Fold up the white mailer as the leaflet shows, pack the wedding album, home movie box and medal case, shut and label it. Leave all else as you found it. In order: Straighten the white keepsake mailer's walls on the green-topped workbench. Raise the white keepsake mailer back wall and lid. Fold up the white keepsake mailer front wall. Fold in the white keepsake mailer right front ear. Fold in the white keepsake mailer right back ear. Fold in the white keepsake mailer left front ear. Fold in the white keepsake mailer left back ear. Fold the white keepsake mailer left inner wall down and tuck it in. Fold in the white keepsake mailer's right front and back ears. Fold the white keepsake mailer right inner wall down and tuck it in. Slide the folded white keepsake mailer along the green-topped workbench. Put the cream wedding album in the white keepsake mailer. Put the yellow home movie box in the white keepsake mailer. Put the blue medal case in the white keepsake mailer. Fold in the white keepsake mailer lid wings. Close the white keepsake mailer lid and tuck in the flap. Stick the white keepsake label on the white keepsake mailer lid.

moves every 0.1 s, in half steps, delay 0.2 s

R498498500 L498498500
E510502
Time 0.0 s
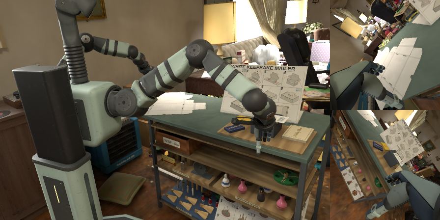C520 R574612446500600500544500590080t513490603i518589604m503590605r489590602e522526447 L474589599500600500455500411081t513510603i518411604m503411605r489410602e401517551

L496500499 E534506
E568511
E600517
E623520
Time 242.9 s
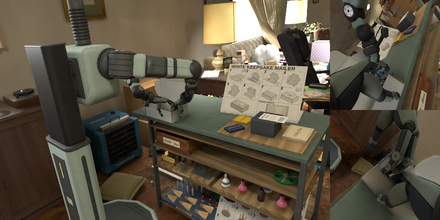C520 R507632584501600501427500568013t512526604i518552605m504552604r489553601e522552510 L492620572530595508409531473059t513496605i518425605m504422605r490425602e417545613

hold
R504502502m499501500 Lm498511504
hold
R504502502
Lm498512503
hold
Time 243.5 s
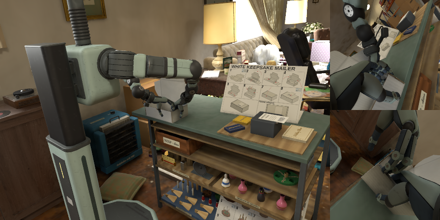C520 R507632584501600501427500568015t512526604i518553605m503553605r489554602e522552510 L492620572530595508409531473059t513496605i518425605m504423605r490425602e417545613

L492536509t500499500i500502500m499507502r500501500
L495500507t500496500i500505500m500507501r500505500
L497456508496502514500m500510501
L490426525497508508500t500496500i500505500m500511500r500505500
L473418545498518504500t500496500i500505500m500504499r500505500e431442540
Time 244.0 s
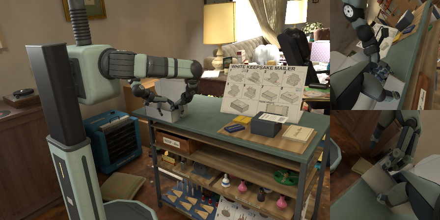C520 R508633584500600500427500568015t512526604i518553605m503554605r489554602e522552510 L491619573525596508407527474053t513493605i518428605m503427606r490428602e417544613

L458444567500526503500m500503499e398456548
L453468582500532500500t499496500
L456484583501534501500t500494500i500504500m500503500
L462494572504536504500t499500500i500501500m500500501
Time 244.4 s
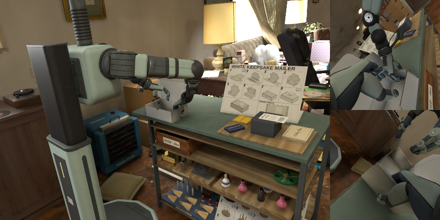C520 R508632584500600501427500568015t512526604i518553605m503554605r489554602e522552509 L487606582524597504404524484044t513490605i518433605m503434605r490433602e403535620

L471502558507536507500t500500499m500499500
L476506548509536508500t500501500m500499500
L476508543511534509500i500499500
L477510540509534510500e494494500
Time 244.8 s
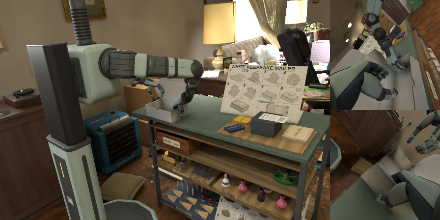C520 R508632584500600500427500568015t512526604i518553605m503554605r489554602e522552509 L479604599521598502403521514040t513487604i518435605m503434605r490433602e385531624

L478510538509534510500
L479508540509534510500
L478508538511534509500
L480510537511534509500
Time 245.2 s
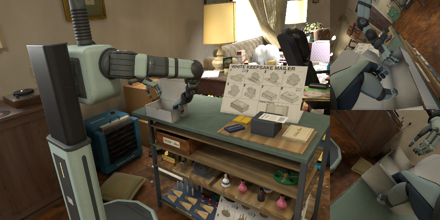C520 R508632584500600500427500568015t512526604i518553605m503554605r489554602e522552509 L474606607516599504408514537040t513487605i518435605m503434605r490433602e382528624

L478510538511534509500
L478508536509532510500
L487504522507520507500
hold
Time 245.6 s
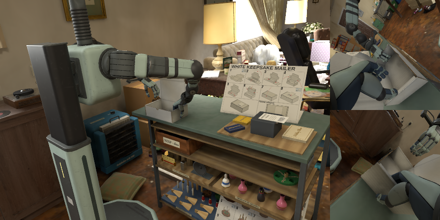C520 R508632584500600500427500568015t512526604i518553605m503554605r489554602e522552509 L469608617511599509422503562040t513487605i518435605m503434605r490433602e385525624

L499500499
hold
hold
hold
Rt500502500i500498500m500497500r500496500 L499532499t500496500i500504500m500504500r500504500
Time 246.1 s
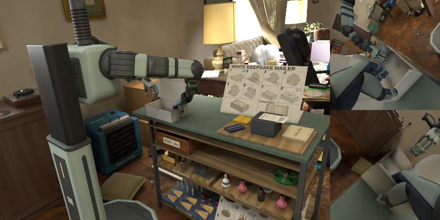C520 R508632584500600500427500568015t512526604i518553605m503554605r489554602e522552509 L468609620509599510425500567040t513487605i518435605m503434605r490433602e387524623

Rt500504500i500497500m500496500r500494500 L499566499t500494500i500505500m500505500r500505500
Ri500497500m500496500r500494500 L497580500i500505500m500505500r500505500
Rt500504500i500496500m500496500r500494500 L500572500t500495500i500505500m500505500r500505500e520554501
Rt500500501m500495500r500499499 L499546499t500495500i500505500m500505500r500506500
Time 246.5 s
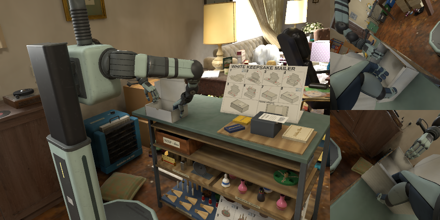C520 R508632584500600500427500568012t512527604i518552605m503551605r489551603e522552509 L468616619509599510425500566034t513484605i518438605m504437605r490437602e389528624

Rt500499500i500496500m501500500 Lt500495500i500505500m500505500r500506500
Ri500496500 L499498499t500495500i500505500m500505500r500506500
Lt500495500i500505500m500505500r500506500
Rt501507498i499499499m500498499 Lt500495500i500506500m500505500r500506500
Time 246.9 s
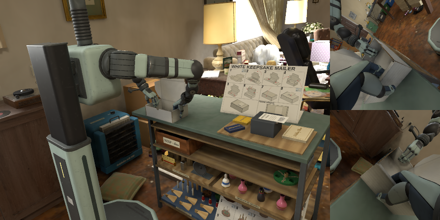C520 R508632584501600500427500568008t512527605i518548605m503548605r489548602e522552509 L468626620509599510425500566021t513478605i518444605m504444605r490444602e392535624

Rt501512497i499498498m500496499 Lt500494500i500506500m500505500r500501500
Rt501514496i499495498m500495499r500499500 Lt500494500i500506500m500500499r500500499
Rt501511497i500493498 Lt500494500i500501500
Lt500497499i500503499m500502500r500501500
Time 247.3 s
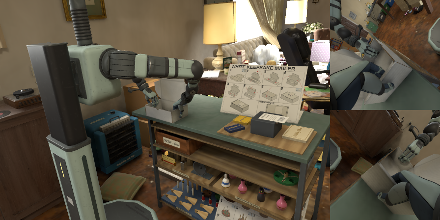C520 R508632584500600500427500568005t512530604i518548605m504548605r489549602e522552509 L468626620509599510425500566009t513471605i518450606m504450606r490449603e392535624

Rr501498499 Lt500494498i500506498m500504500
Rm500496498 Lt501490496i499509497m500505499r500501500
Lt501489495i499509496r500502499
L499498499t501488496i499509497m500505499
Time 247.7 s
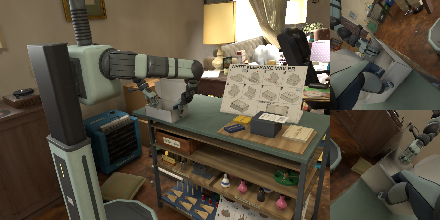C520 R508632584500600501427500568005t512530604i518548605m504548605r490548602e522552509 L468626620509599510425500566006t513469605i518451606m503450606r490449602e392535624

R500492497 L499490499m500505498
R496484496 L496484498
R484486491 L484486491500498500500
R471492483500498500500 L467492481500496500500
R466496480 L460494477
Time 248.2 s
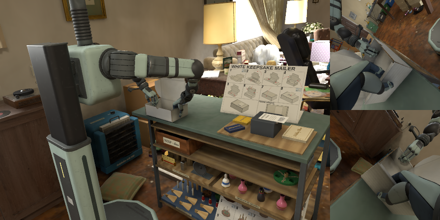C520 R507630584501600501427500568005t512530604i518548605m504548605r490548602e523551509 L468624620509599510425500566005t513469605i517452606m503451605r490450602e391534624

R464496481500496500500e502510487 L460494477500498500500
R464496481 L460496477500496500500
R467496481 L464496478
R478496487501498501500 L477496486
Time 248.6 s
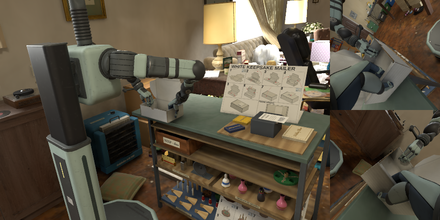C520 R500630581501600500425500567005t512530604i518548605m504548605r490548602e524552505 L460623615509599511424500565005t513469605i517452606m503451605r490450602e384532625

hold
hold
hold
hold
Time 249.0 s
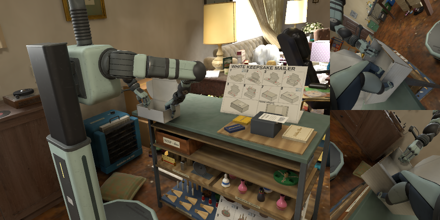C520 R496629579500600501425499566005t512530604i518548605m504548605r490548602e525552503 L456623613509599511423500564005t513469605i517452606m503451605r490450602e379531625

Rt501510497m500495498r500499500
R496496496
R495496494
Lr500500501
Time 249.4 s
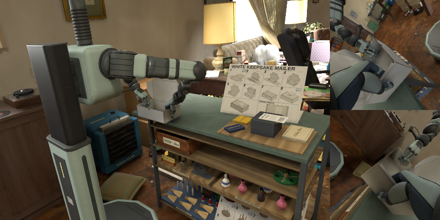C520 R496629579500600501425499566005t512530604i518548605m503548605r490548602e525552503 L456623613509599511423500564005t513469605i517452606m503451605r490450602e379531625

hold
hold
Lr500503499 B502499500
B509496500
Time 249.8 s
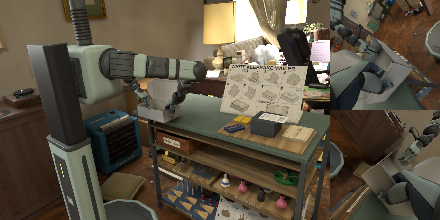C520 R496629578500600501425499566005t513530604i518547605m503547605r490548602e525552503 L456623613509599511423500564005t512469605i517452606m503451605r490449603e379531625

B520490500
B531485499
R508502500499500501500 B539481499
B545478499
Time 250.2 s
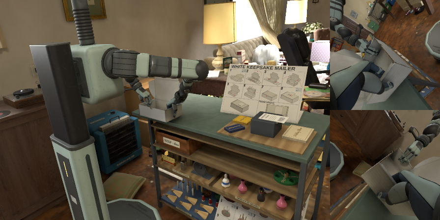C520 R501628580501600501425500566005t513530604i518547605m503547605r490548602e529552504 L461623615509599511423500564005t512470605i517452606m503451605r489450602e383531626

R500498497 B548477499
B549477499
B546478499
B540481499
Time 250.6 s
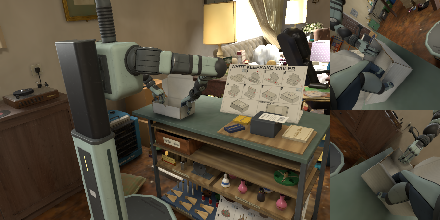C520 R522629589500600500425500566005t513530604i518547605m503547605r490548602e548552512 L482623623509599510423500564005t512470605i517452606m503451605r489450602e403531634

B532484499
B523489500
B512494500
hold
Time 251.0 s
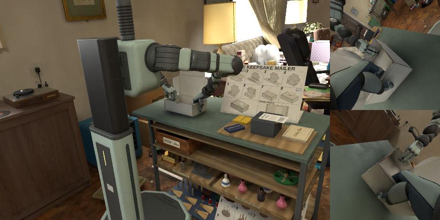C520 R539629595500600500425500566005t513530604i518547605m503547605r490548602e566552519 L499623630509599510424500564005t512470605i517452606m503451605r489450602e421531642

hold
hold
hold
L503500500
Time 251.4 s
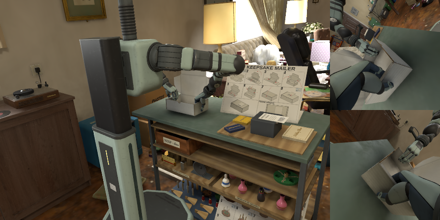C520 R541629595500600501425500566005t513530604i518548605m503547605r490548602e569552520 L501623630509599511424500564005t512470605i517452606m503451605r489450602e424531643

Lm501505497r500501500
hold
Rt500509497m501495497
hold
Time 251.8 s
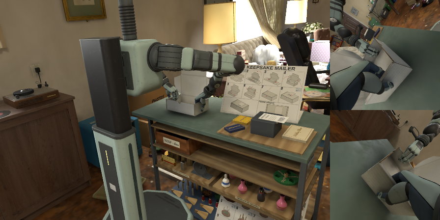C520 R541629596500600500425500566005t513530604i518547605m503547605r490548602e569552520 L501623630509599510424500564005t512470605i517452606m504451605r489450603e424531643

hold
R499502499 L499502499
R499508499 L499508499
R500512497 L499512499
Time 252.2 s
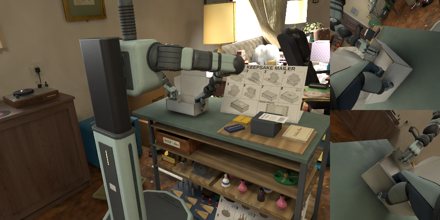C520 R541629596500600500425500566005t512530604i518547605m504547605r490548602e569552520 L501623630509599510423500564005t512470605i517452606m504451605r489450603e424531643

R500514497 L499514499
R500510497 L499510499
hold
hold
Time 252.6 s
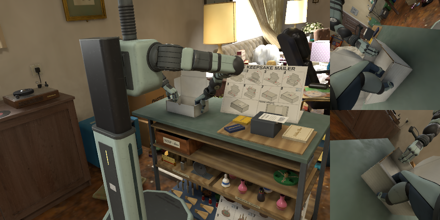C520 R541631596500600500425500566005t512530604i518547605m504547605r490548602e569553521 L501625630509599510423500564005t512470605i517452606m504451605r489450603e425532643

Rm500496498 L499498499t502488496m500505498r500502499
Rt500504499i500497499m500498499 Lt501494498i500504499m500502499r500501500
Rt500499500i500501500m500499500r500501500 Lt500501500i500499500m500499500r500499500
Rm500501500
Rt500499500r500501500 Lr500499500
Ri500501500m500501500r500501500 Lt500501500i500499500m500499500r500499500
Rt500498500i500501500m500502500r500502500 Lt500502500i500499500m500498500r500498500
Rt500495500i500506500m500505500r500506500 Lt500506500i500494500m500495500r500495500
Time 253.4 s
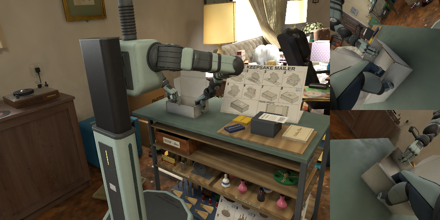C520 R541632596500600500425500566008t513528605i518549606m504549605r490549602e568554521 L501626630509599511423500564008t512471605i517451606m504450605r489449603e425533643

Rt500492500i500509500m500508500r500509500 Lt500508500i500491499m500492500r500493500
Rt500490500i500511500m500511500r500511500 Lt500510499i500490499m500489500r500492499
Rt500489500i499511500m499511500r500510500 Lt500510499i500490499m500489500r500491499
Rt500489500i499511500m499511500r500511500 Lt500511500i500490500m500489500r500490500
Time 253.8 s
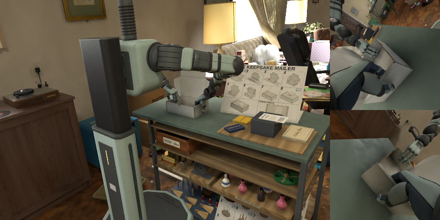C520 R541632596500600500425500566018t512524605i518555606m504554605r490555602e568554521 L501626630509599511423500564019t512476605i517445606m504444605r489444603e425533643

Rt500489500i500511500m499511500r500511500 Lt500511500i500489500m499489500r500488500
Rt500489500i500511500m500511500r500512500 Lt500511500i500489500m499489500r500488500
Rt500488500i500511500m500511500r500511500 Lt500510500i500490500m500490500r500490500
Rt500488500i500510500m500511500r500511500 Lm500495500
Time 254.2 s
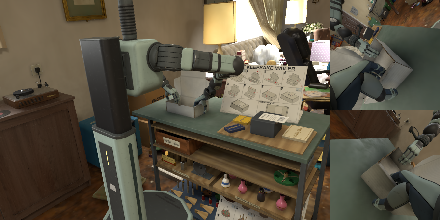C520 R541632596500600500425500566045t512510605i518569606m503568605r490568602e568554521 L501626630509599511423500564045t512489605i517432605m504430605r489432602e425533643

Rt500489499i500509499m500511500r500511500
Rt500490498i500510498m500511500r500511500 Lm500501500
Rt501490496i500510496m500511497r500511498
Rt500488495i500511495m500511496r500510496
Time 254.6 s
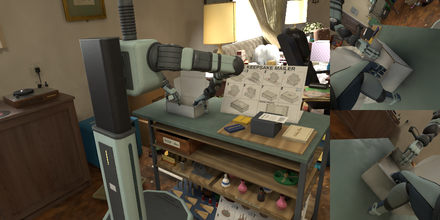C520 R541632596500600500425500566074t512495605i518582606m503582606r490583602e568554521 L501626630509599511423500564064t512499605i517423605m503422605r489422602e425533643

Rt500489494i500511494m500511494r500510494
Rt499491494i500510494m500509494r500509494
Rt498495496
Rt500497498m500503498
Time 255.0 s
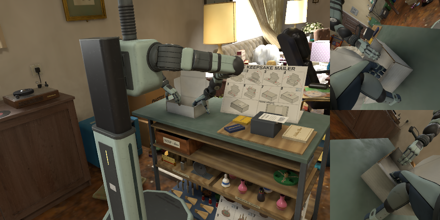C520 R541632596500600500425500566080t513482600i518596600m503597601r490597598e568554521 L501626630509599511423500564064t512499605i517422605m503422605r489422602e425533643

hold
hold
hold
R499482499503502497500 L500476500
R499456499506504495500 L501440501500502500500
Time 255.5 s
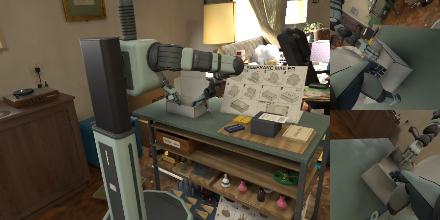C520 R541632596500600500425500566080t512477596i518602596m503602597r490602594e568554521 L501626630509599511423500564064t512499605i517422605m503422605r489422602e425533643

R499438499509506492500 L494420508497498500500
R499434496509506492500 L477420516494494500500
R499434499509506492500e509478481 L460430528489488499500
R499436499508506490500 L447442534484482501500e430488491
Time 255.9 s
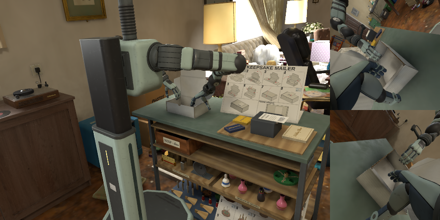C520 R541624596504600504427500568080t512477596i518602596m503602597r490603594e570550517 L500616631509599510423501564064t512499605i517422605m503422605r489422602e422526643

R505448490504514496500 L439450539483478502500e424500488
R515468475501526501500 L436454539483478502500e429498484
R524482464500534506500 L453468529487484501500e451502488
R526484460500536508500 L480484510e482502495
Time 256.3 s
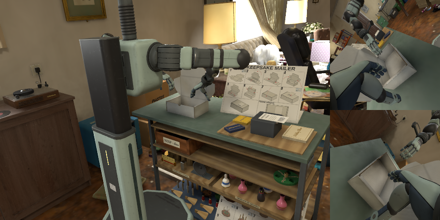C520 R541612596510599509430500571080t512477596i518602596m503602597r490603594e573545511 L492604637508600502417505556064t512499605i517422605m503422605r489422602e406523640

R527484462500536508500 L497496500e500496500
R527486462498538507500
R527486462498538507500
R529486460498536507500 L499498499500498500500
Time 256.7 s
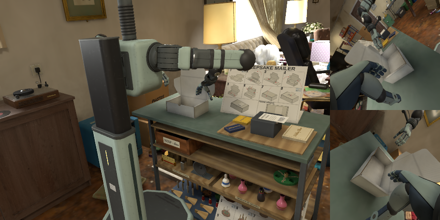C520 R547608587507600507453497588080t512477596i518602596m503602597r490603594e574544500 L484598642508600496412509547064t512499605i517422605m503422605r489422602e399523638

R530486459498536504500
R530488459498536504500
R532490458500538506500
R532490458498538504500 L500500497
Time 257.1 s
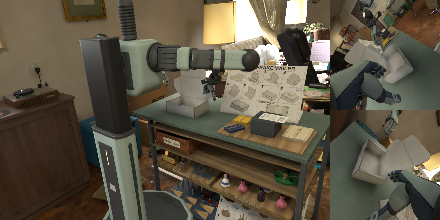C520 R553605580504600504476497597080t512477596i518602596m503602597r490603594e574542489 L484598642508600496412509547064t512499605i517422605m503422605r489422602e399523638

R533490456500536503500
R536490456500536503500
R538492455500536503500
R539494454499538501500
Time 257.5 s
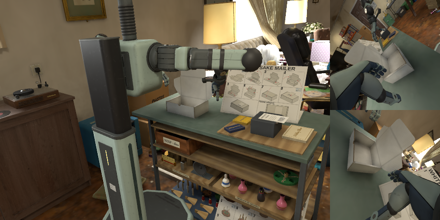C520 R561603570502600503507497600080t512477596i518602596m503602597r490603594e572540478 L484599642508600496412509547064t512499605i517422605m503422605r489422602e399523638

R539494454499538501500
R542494454500538500500
R542496454500536500500
R542496454499536499500
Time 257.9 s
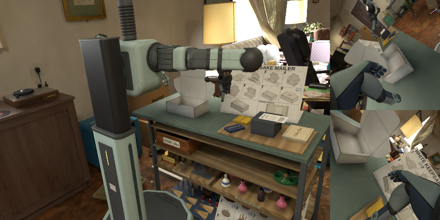C520 R569601560501600502534497594080t512477596i518602596m503602597r490603594e569539469 L484599642508600496412509547064t512499605i517422605m503422605r489422602e399523638

R543496455499538499500
R545496457500538500500
R547498460500538500500
R547498460500538500500
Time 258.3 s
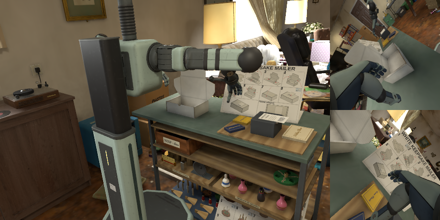C520 R578601551502600502559497581080t512477596i518602596m503602597r490603594e566537463 L484599642508600496412509547064t512499605i517422605m503422605r489422602e399523638

R546498461499536499500
R547498463499538499500
R550496466500538500500
R550498466500538500500
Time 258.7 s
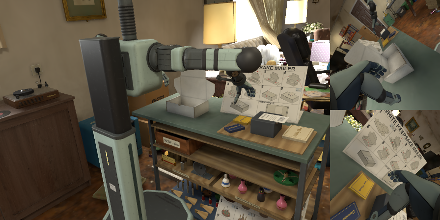C520 R589600542502600502579497561080t512477596i518602596m503602597r490603594e565537460 L484599642508600496412509547064t512499605i517422605m503422605r489422602e399523638

R551498467499538499500
R551498467499536499500
R553500469500536500500e508504517
R553502469500538500500e510506520
